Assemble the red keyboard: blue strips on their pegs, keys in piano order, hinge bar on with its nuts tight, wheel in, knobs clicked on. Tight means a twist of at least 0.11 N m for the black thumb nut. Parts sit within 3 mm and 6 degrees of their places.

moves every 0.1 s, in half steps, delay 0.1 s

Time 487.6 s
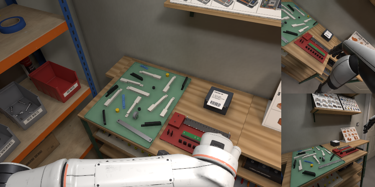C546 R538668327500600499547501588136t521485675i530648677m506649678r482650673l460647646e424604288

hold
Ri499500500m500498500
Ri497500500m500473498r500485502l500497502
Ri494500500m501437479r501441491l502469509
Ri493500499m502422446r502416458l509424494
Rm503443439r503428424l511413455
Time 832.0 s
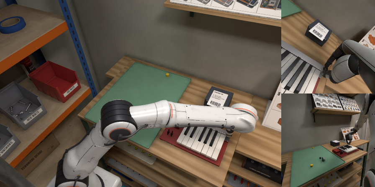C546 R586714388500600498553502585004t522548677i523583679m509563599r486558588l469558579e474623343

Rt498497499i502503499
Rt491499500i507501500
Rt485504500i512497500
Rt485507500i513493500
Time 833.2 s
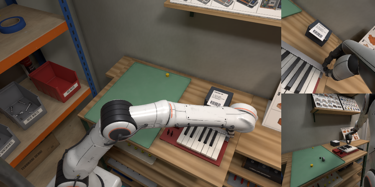C546 R586714388500600498553502585000t510553677i533577679m509563599r486558588l469558579e474623343

Rt512507497i495493496
Rt512508497i495491496
Rt512510497i496490497
Rt510511497i497490497
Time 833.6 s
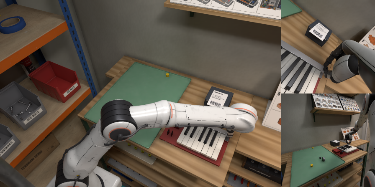C546 R586714388500600498553502585001t517550676i527581679m509563599r486558588l469558579e474623343

hold
Rt503498499i498502499
Rt502495499i498504499
Rt500495500i499504500
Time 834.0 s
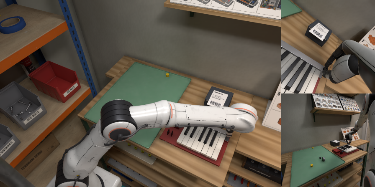C546 R586714388500600498553502585004t522548676i523583679m509563599r486558588l469558579e474623343

Rt494497500i505502500
Rt487502500i511498500
Rt485507500i514494500
Rt489509500i510493500
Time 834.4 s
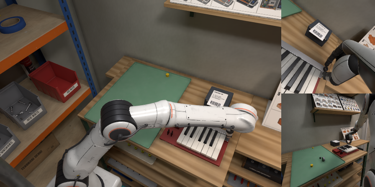C546 R586714388500600497553502585007t514545676i530585679m509563599r486558588l469558579e474623343

Rt497509500i503492499
Rt505510499i497490498
Rt509511499i495489497
Rt510506499i496492498
